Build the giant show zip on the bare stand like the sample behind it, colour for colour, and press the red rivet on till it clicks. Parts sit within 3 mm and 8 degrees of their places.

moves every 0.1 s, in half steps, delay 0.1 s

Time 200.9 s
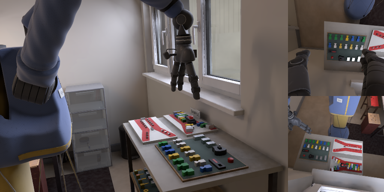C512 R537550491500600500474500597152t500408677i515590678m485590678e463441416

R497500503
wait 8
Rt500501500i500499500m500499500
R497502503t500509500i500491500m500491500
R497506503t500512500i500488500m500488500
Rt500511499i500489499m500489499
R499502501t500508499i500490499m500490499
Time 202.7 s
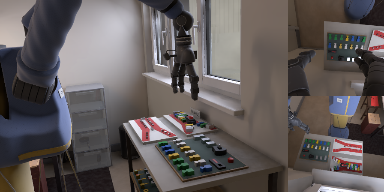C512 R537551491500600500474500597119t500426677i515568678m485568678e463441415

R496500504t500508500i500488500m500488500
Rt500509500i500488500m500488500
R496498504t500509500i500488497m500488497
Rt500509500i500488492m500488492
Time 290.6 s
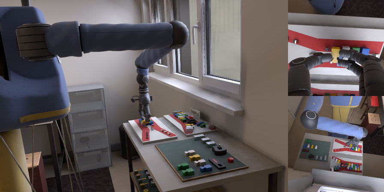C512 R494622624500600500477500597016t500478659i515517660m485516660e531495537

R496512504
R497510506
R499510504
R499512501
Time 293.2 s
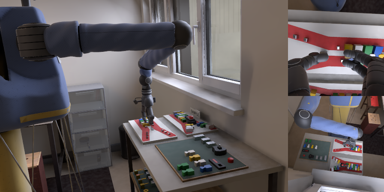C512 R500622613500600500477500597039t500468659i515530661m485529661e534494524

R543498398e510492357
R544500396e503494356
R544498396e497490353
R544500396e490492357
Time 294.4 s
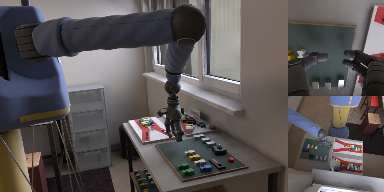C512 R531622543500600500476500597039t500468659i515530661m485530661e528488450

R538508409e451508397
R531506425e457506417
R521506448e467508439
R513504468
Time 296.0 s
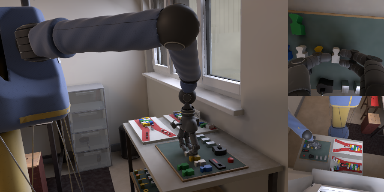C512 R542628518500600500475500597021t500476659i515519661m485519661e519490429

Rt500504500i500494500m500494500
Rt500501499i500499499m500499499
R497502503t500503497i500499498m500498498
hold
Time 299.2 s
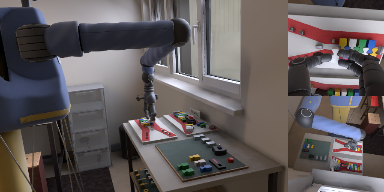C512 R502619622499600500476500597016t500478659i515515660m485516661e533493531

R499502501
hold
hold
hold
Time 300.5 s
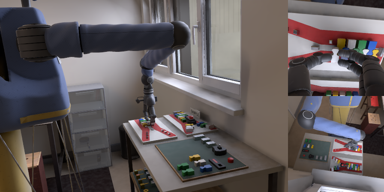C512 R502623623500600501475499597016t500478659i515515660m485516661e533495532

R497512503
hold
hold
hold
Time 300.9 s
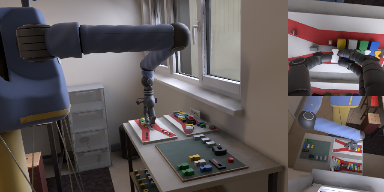C512 R502625623500600501475499597016t500478659i515515660m485516661e532497532

R499504501t500504498i500498499m500496498
Rt500501500i500499500m500499500
Rt500499500i500501500m500501500
Rt500497500i500503500m500503500
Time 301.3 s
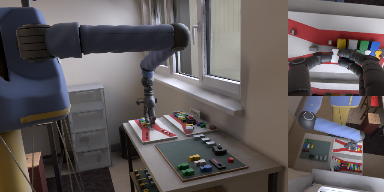C512 R502625623500600501475499597016t500477659i515515661m485516661e532497532

R496498502t500496500i500505500m500505500
R497492497t500490500i500513500m500512500e507488471
R501488484t500493499i500513499m500512499
R504488466t500496500i500510500
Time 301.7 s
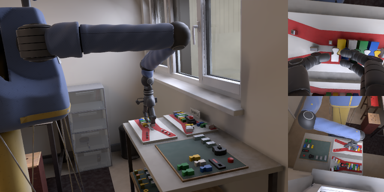C512 R502624623500600501475499597031t500470659i515523660m485524661e532496532

R513490430t500499500
R520492399m500501500
R523494385t500500499
R522496382497500500500e509484358
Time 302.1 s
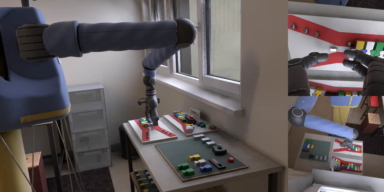C512 R505622605500600501475499597040t500468659i515530660m485530660e535494517

R521498383e503484356
R520498385e496488352
R521498383499502501500e488492342
R523500385e480496345
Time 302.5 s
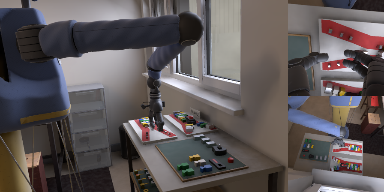C512 R511621579500600501475499597040t500468658i515530660m485530660e537490492

R522502382e473498344
R522502382e464498344
R523500385
R520506385
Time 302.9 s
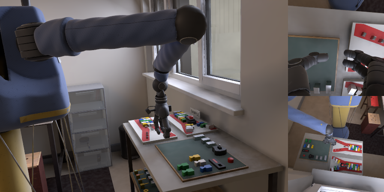C512 R516621552500600501475499597040t500468658i515530660m485530660e532488463

R523502385e439504348
R521504383e432502353
R523506385e427508361
R524506386e421506367
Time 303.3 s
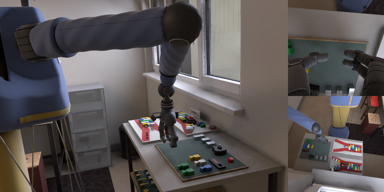C512 R522622526500600501475499597040t500468658i515530660m485530660e522488435

R521508386e416510373
R521506386
R519508397
R515506416
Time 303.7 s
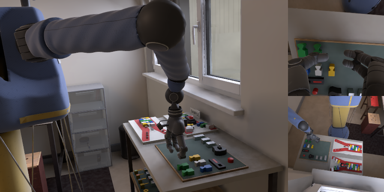C512 R527624500499600501475499597040t500468658i515530660m485530660e507489411

R511504442
R506502464
R501502484
R500500497
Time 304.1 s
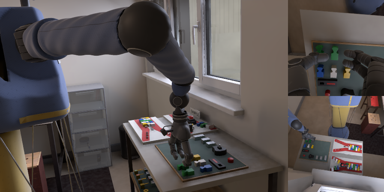C512 R530624488500600501475499597040t500468658i515530660m485530660e497491400

hold
R497500503
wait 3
R496500504
hold
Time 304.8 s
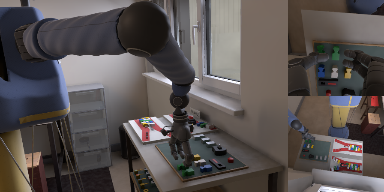C512 R530624488500600500475500597040t500468658i515530660m485530660e497491400

hold
hold
R497514503t500505500i500495500m500495500e490504490
R499526501
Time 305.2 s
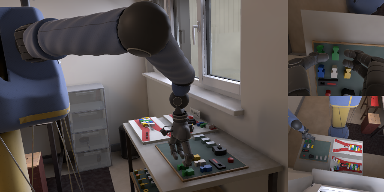C512 R530625488500600500475500597039t500468658i515530660m485530660e497491400

R499520501i500495499m500495500
Rt500503500i500495499m500495500
Ri500495500m500495500
R497500503t500503500i500495500m500495500
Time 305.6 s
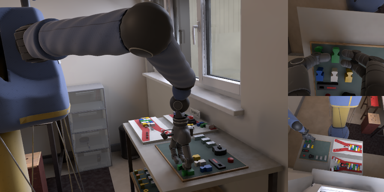C512 R530628488500600500475500597028t500474658i515524660m485523660e498491401

Rt500503500i500495500m500495500
Rt500504500i500495500m500495500
Rt500504500i500495500m500495500
Rt500504500i500495500m500495500
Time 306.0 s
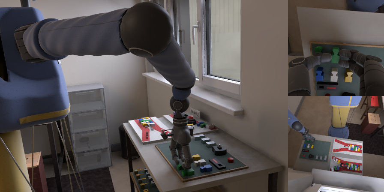C512 R530628488500600500475500597018t500477659i515518660m485517660e498491401

Rt500499500i500495500m500499500
Rt500501499i500500499
Rt500503498i500499499m500498498
Rt500505497i500499498m500497498
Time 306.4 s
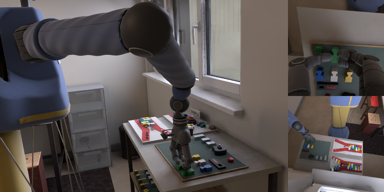C512 R530628488500600500475500597016t500477659i515515660m485516661e498491401

Rt500506498i500497499m500496498
Rm500495498
R497498503i500496499
R495490509500496500500t500506497
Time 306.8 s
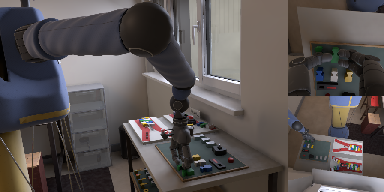C512 R530628488500600500475500597016t500478659i515516660m485517661e498491401

R492482520500488500500i500496498
R485478554500464500500
R477480590499440501500
R472486610499426501500e555488564
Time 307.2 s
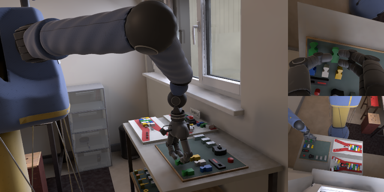C512 R528624496500600500457500590016t500478659i515515660m485517661e501490404

R469488616500422500500e555486573
R469488616500420500500e552488576
R468490614500418500500e550492582
R466492616500418500500
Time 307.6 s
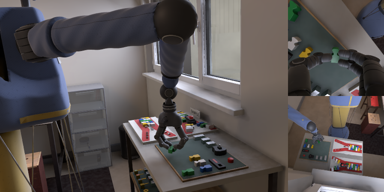C512 R522622521499600499413500550016t500478659i515515660m485517661e517486427

R468492617500420500500
R469492616501420501500e534494584
R469492616501420501500e530490585
R469492616500418500500e526496590
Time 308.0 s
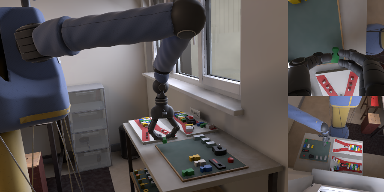C512 R515620547499600499401499489016t500478659i515515660m485517661e529483454

R468494617500418500500e522498588
R468496617501418501500e516496586
R469496616503418500500e510492586
R469500616501418499500e506494590
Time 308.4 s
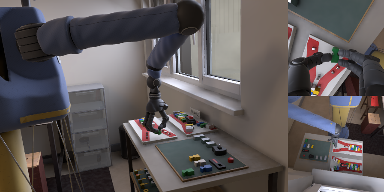C512 R508619572499600499426499433016t500478659i515515660m485517661e535481483

R469500616500418500500e501494593
R468500617501418501500e495492591
R469500616503420500500
R473500603501428499500
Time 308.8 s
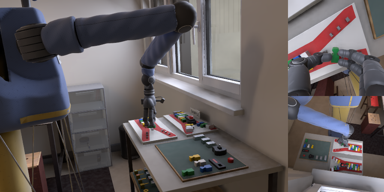C512 R501619598499600499480499402016t500478659i515515660m485517661e535478513

R476504587500438500500
R483504563501456501500
R489502539503472500500
R494500516501486499500
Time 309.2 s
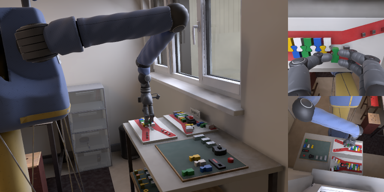C512 R497619615500600499521499402016t500478659i515515660m485517661e531477533

hold
hold
hold
hold
R499502501
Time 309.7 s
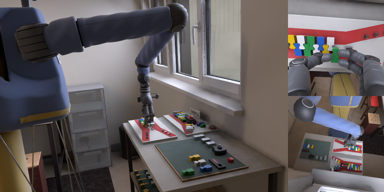C512 R497619616500600499525499403016t500478659i515515660m485517661e531477535

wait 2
R497502500
hold
R499502501
R499506501
R499510501499498501500
R499512501
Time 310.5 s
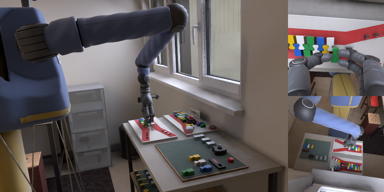C512 R497620616500600499525499403016t500478659i515515660m485517661e531477535

R499510501
R499510501
R499510504e508502474
R497512506e509504473
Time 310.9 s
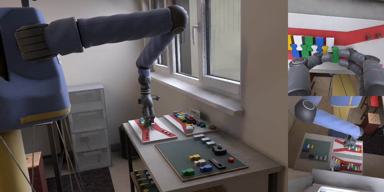C512 R497622616499600499526499403016t500478659i515515660m485517661e531479535

R496512504e508508474
R497512500e509508470
R500510500e509506470
R499506501
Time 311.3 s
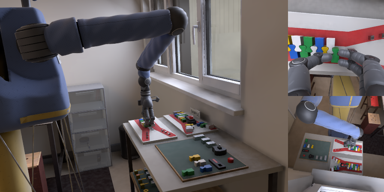C512 R497624616499600499526499403016t500478659i515515660m485517661e531480537

hold
hold
R499502501
R499504501t500503498i500498499m500498499
Rt500499500i500501500m500501500
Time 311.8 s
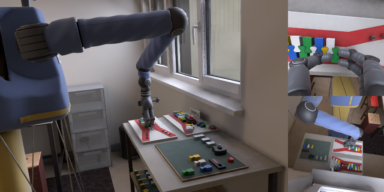C512 R497625617499600499526499403016t500478659i515515660m485517661e531481537

Rt500498500i500502500m500502500
R499496501t500496500i500503500m500503500
R501492499t500492500i500511500m500509500
R511488488t500491501i500514500m500512500
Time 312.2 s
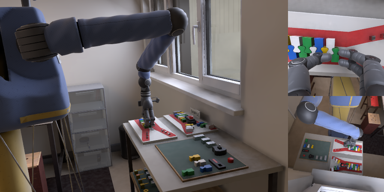C512 R497625617499600499526499403019t500476659i515517660m485518661e531481537

R526486475t500494500i500511500
R555486453
R580488432t500499499
R590490423e518482375
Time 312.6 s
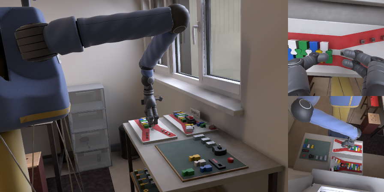C512 R504622610500600499526499403039t500468659i515530660m485530661e533478529

R592492422500502500500e512480378
R593494420e508486379
R593496423e504490387
R593500420e500494394
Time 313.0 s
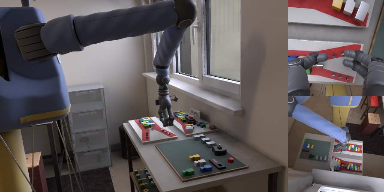C512 R525620593499600499525500403041t500467659i515530660m485530661e535473508

R593502420e499506392
R593504420e498532384
R589508424500500497500e496534393
R580514432
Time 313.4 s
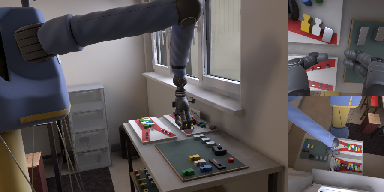C512 R546620575499600499525500403041t500467659i515530660m485530661e535474489

R564514445
R545510463
R526506478
R511502491
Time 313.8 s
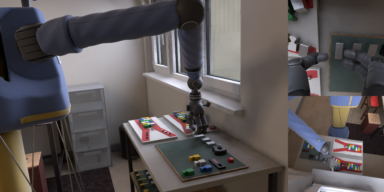C512 R561623562499600499525500403041t500467659i515530660m485530661e534477479

hold
hold
hold
hold
hold
